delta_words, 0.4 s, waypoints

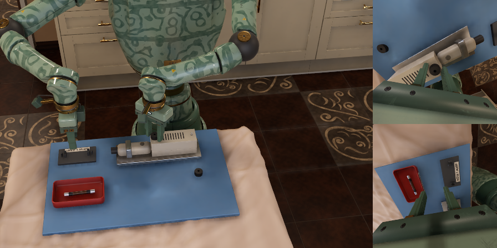R -332 1030 1142, -1 100 0, -14 0 99, 42. L -96 1081 1222, -2 100 1, -83 -2 56, 33. Base. Camera 1949, 0 65 76, 100 0 0

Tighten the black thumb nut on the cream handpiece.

R right 0 open 1 L right 0 tipaway 1 ccw 55 tipright 1 B500500500
